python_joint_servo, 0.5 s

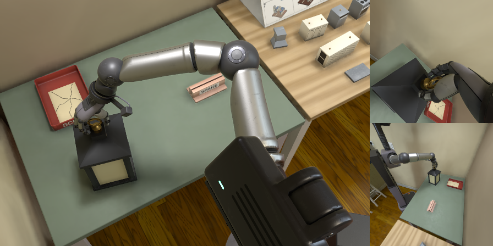R joints 149 66 21 95 -57 -47 -25, 503 -323 1059, -8 -5 -100, 85 52 -10, 40, tips 13 13 105, 18 66 105, 3 65 105, -11 66 102. Torso joints 837. Base. Camera 155 174 2002, 11 -50 -86, -98 -19 -1
arm.servo_j([2.605, 1.148, 0.360, 1.653, -1.001, -0.827, -0.429])
arm.gripper.move(0.040)
arm.move_thumb(0.013, 0.013, 0.105)
arm.move_index(0.018, 0.066, 0.105)
arm.move_middle(0.003, 0.065, 0.105)
arm.move_ring(-0.011, 0.066, 0.102)
torso.move(0.837)
base.move(0.000, 0.000, 0.000)

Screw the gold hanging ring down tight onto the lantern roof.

arm.servo_j([2.101, 0.921, 0.740, 1.088, -0.568, -1.518, -1.829])
arm.gripper.move(0.041)
arm.move_thumb(0.012, 0.012, 0.105)
arm.move_ring(-0.010, 0.066, 0.102)
